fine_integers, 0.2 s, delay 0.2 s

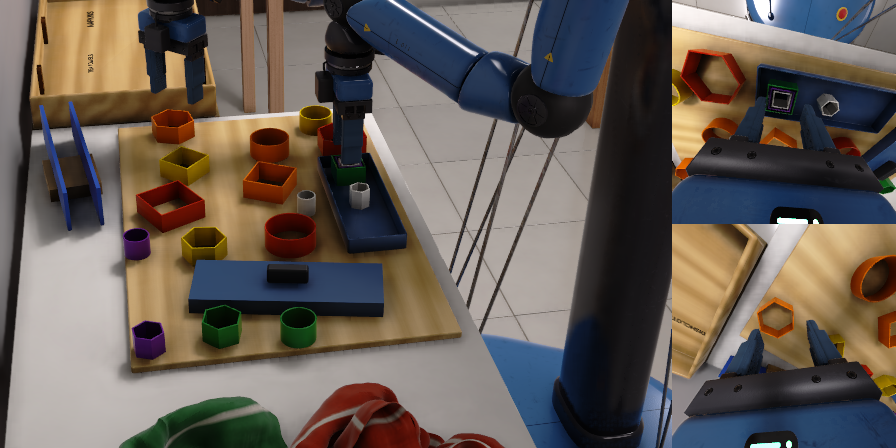R 547 -256 821, 0 0 -100, -74 68 0, 61. L 314 -72 799, 0 0 -100, 0 100 0, 49. Base. Camera 611 1307 1550, -17 -83 -53, -98 19 2
54681,-25606,82139,12625,-28719,-18,6143,31430,-7249,79893,-26,31406,12,4944,0,0,0

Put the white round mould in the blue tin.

54700,-18044,80879,12631,-28726,-29,6143,35669,-2866,80018,-25,31402,16,3544,5,0,-2
